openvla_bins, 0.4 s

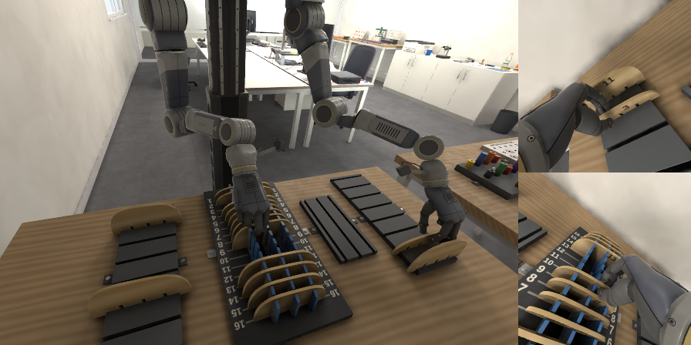R -4 134 583, -1 85 53, 31 50 -81, 1, tips 15 38 124, 23 54 126, 6 54 125, -11 43 56, -22 41 51. L 469 170 645, -5 84 53, -33 -52 79, 14, tips 15 -32 125, 24 -61 125, 6 -61 125, -10 -40 66, -21 -39 59. Base. Camera 517, 6 -81 -58

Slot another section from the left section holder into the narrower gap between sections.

128 128 128 129 129 126 6 126 113 133 130 138 131 128 135 131 128 128 128 128 128 128 128 128 128 128 128 128 5 128 123 128 128 132 128 128 132 128 128 128 128 128 128 128 128 128 128
